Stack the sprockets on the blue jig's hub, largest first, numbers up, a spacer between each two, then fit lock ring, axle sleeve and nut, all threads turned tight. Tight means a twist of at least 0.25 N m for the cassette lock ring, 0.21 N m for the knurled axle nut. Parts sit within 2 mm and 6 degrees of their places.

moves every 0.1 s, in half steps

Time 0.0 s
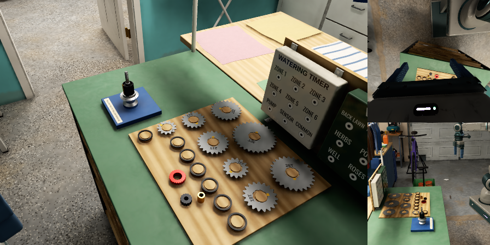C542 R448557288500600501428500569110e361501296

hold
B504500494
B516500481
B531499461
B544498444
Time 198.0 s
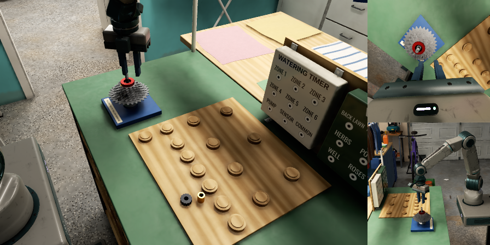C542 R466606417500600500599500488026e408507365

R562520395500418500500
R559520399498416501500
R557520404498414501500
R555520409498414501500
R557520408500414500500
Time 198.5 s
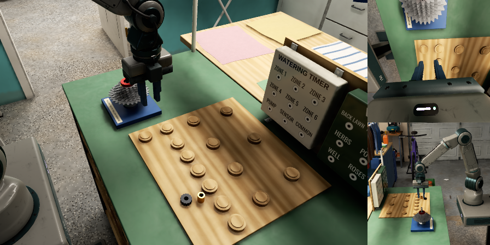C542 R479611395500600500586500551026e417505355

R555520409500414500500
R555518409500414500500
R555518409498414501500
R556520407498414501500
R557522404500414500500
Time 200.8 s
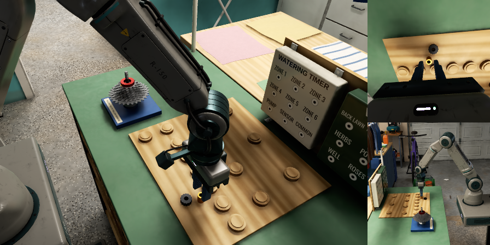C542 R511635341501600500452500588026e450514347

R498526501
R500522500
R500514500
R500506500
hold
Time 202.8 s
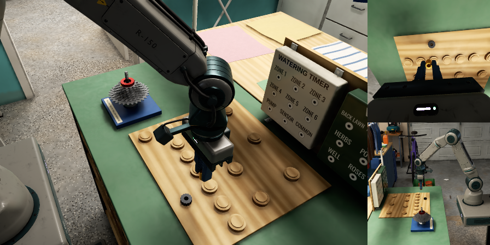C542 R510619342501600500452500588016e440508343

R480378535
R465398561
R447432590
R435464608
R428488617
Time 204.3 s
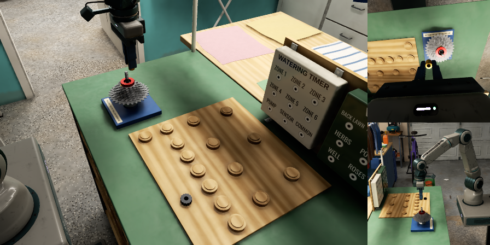C542 R465598419501600500452500588016e417504354

R456526571500500500500
R477532538
R492532517
R499520503
hold
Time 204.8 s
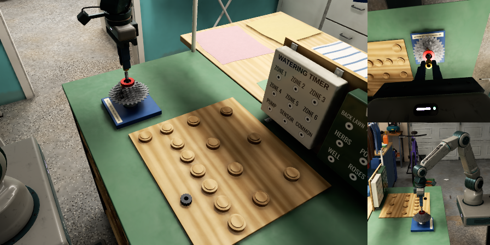C542 R459605429501600500452500588016e417507362

hold
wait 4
R499502498
R497506499
R497510499
R500512500
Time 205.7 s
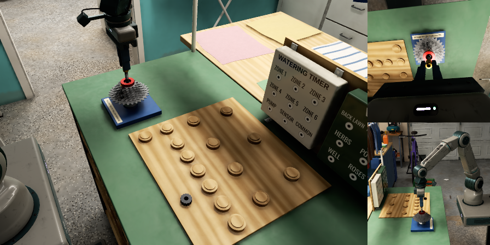C542 R459606429501600500452500588016e417508363

R500512500
R500510500
R500510500
R500510500
R500510500
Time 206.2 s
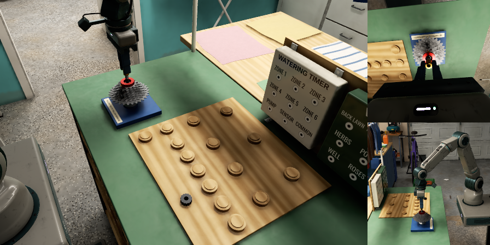C542 R459609429501600500452500588016e418508364

R500510500
R500510500
R502512499
R499512498
R499512498
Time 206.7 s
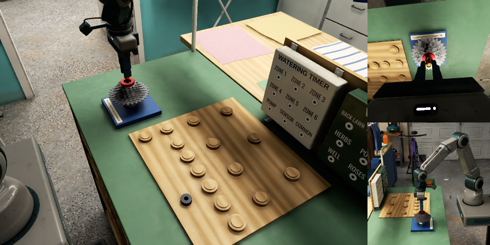C542 R459612429501600500452500588016e419509365

R500510500
R500510500
R500510500
R500510500
R500510500
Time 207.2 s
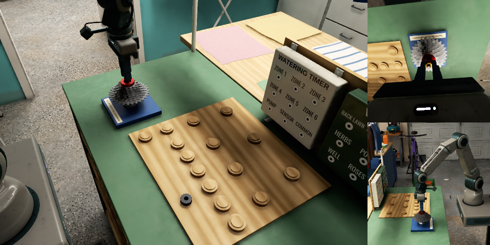C542 R459615429501600500452500588016e419509366

R500510500
R502508499
hold
R499502498
hold
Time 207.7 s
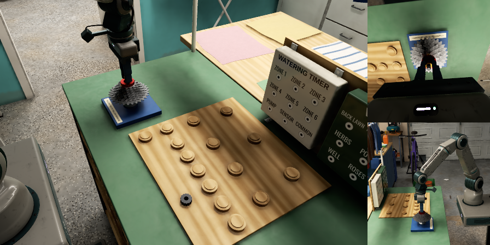C542 R459616429501600500452500588016e419510367

hold
R500500500500500500510
hold
hold
hold
R500498500
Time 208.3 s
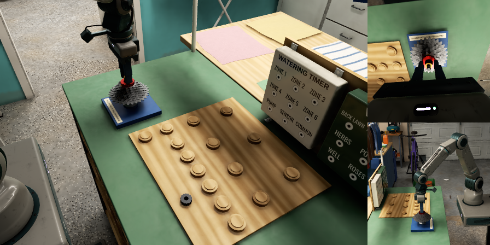C542 R459616429501600500452500588026e419510367

R501480497
R504462494500500500510
R511448480500496500500
R519450464500492500500
R535470433500480500500
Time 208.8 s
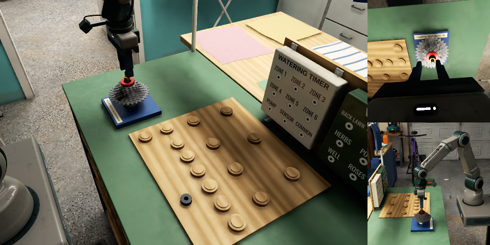C542 R461607425501600500450500586036e418507361

R548496408500468500500
R557516389498456501500
R559522384498450501500
R559524379500446500500
R561526378500442500500
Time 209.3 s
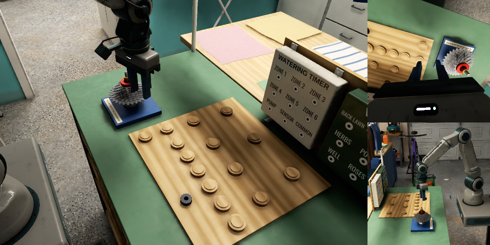C542 R474610398501600500422500562036e420503348

R561526378500440500500
R560526381498440501500
R560524381498440501500
R559526379500442500500
R561526378500444500500
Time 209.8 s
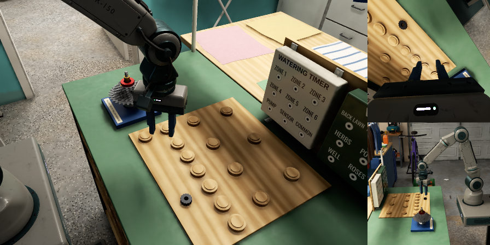C542 R489617368500600500401500515036e426503341

R558528382499448498500
R552534397499456498500
R543544417499466498500e551518498
R531560441500480500500
R519570464
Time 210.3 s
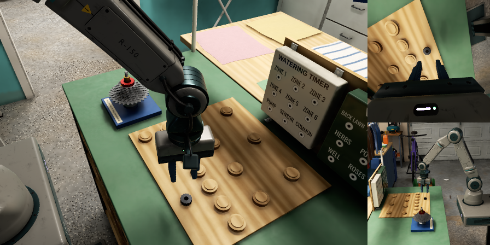C542 R500625345500600500402500482036e438507339

R509560481
R503540492
R499520498
hold
hold
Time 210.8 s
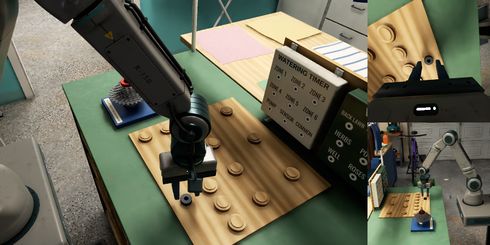C542 R502637341500600500402500481036e446511340

hold
hold
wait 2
R500514500
R500528500
R500532500500498500500
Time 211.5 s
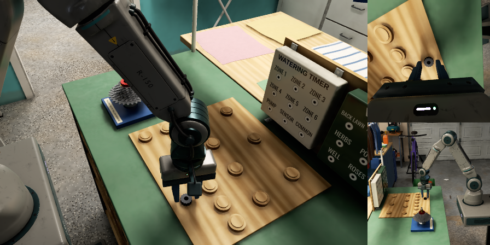C542 R502639341500600500402500481036e448512340

R500524500
hold
hold
hold
R499500498500500500464
hold
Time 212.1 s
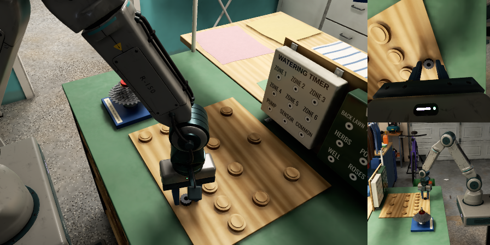C542 R502642341500600500402500480034e450513340

hold
hold
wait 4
R500488500500498500500
R500470500500494500500
R502444499500482500500
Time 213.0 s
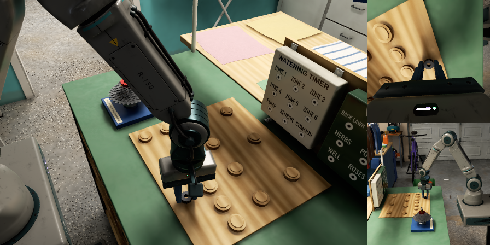C542 R502638341500600500403501477026e448512340

R503420501500468500500
R501396502500454500500
R500378504500442500500
R492374517500434500500
R484382535498430501500
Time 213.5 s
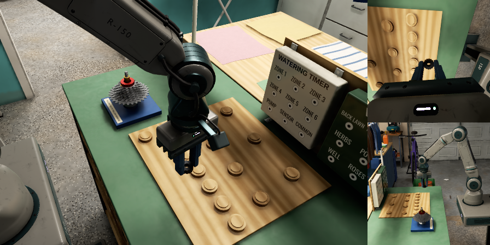C542 R501611343501600500423501436026e431504333

R468406563498428501500
R457432588500426500500
R449464604501424502500
R445486610501422502500
R442500614501422502500
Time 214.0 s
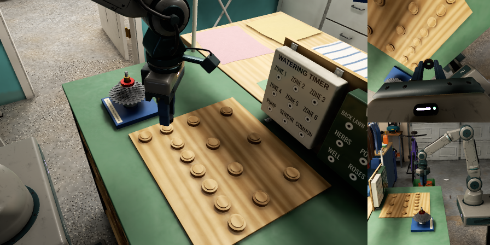C542 R491598363501600499473500404026e419501333

R440504615500422500500
R440504615500422500500
R443504616501422502500
R442502618501422502500
R442504618501424502500
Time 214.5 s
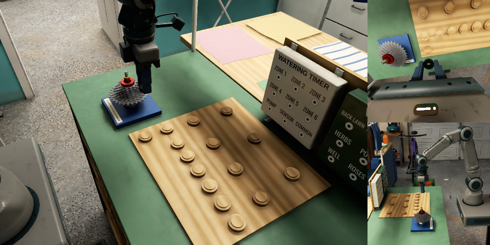C542 R476599393501600499541499409026e420502339

R440504619500428500500
R441504616501432502500
R444502609501440502500
R450504597501450502500
R462516575502466499500
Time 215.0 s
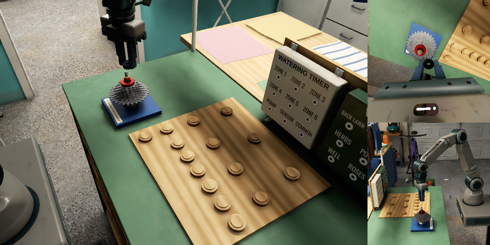C542 R461600423500600498585499448026e426505351

R474528552502480499500
R486532528502490499500
R494530511
R498520501
hold
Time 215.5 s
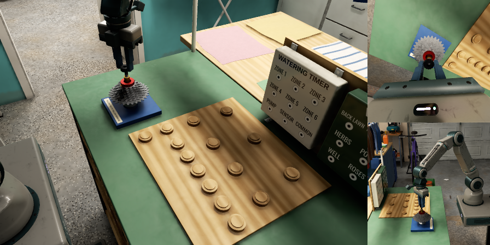C542 R459607429501600499588499453026e430508357

hold
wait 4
R501502502
R501506502
R501508502
R502510499
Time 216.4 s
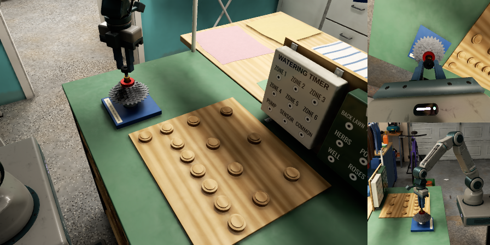C542 R459608429501600499588499453026e430509357

R502510499
R500510500
R500510500
R499510498
R499510498501500502500
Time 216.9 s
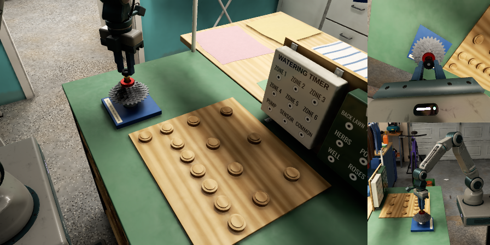C542 R459611429501600499588499453026e431509358

R500510500
R500508500
R500500500
hold
hold
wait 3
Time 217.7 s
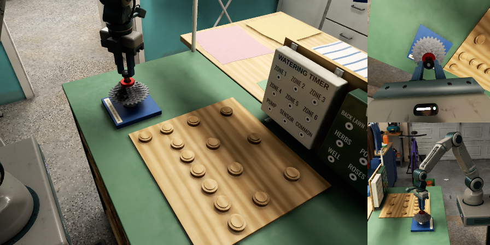C542 R459612429500600500588499453026e431509358

R500500500500546500500
R500500500500590500500
R500500500500614500500
R500500500499616498500
R500500500499616498500
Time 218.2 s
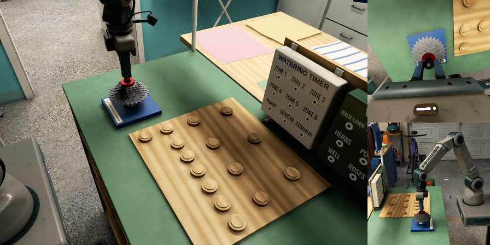C542 R459612429500600500528500404026e428509360

R500500500499616498500
R500500500499616498500
R500500500499616498500
R500500500500616500500
R500500500500618500500
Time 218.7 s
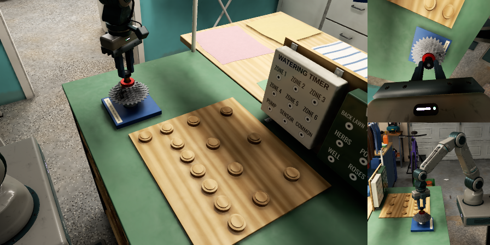C542 R459612429500600500433500426026e424509362

R501500502500618500500
R501500502500616500500
R503502501499616498500
R503502501499616498500e478502514
R503502501499616498500
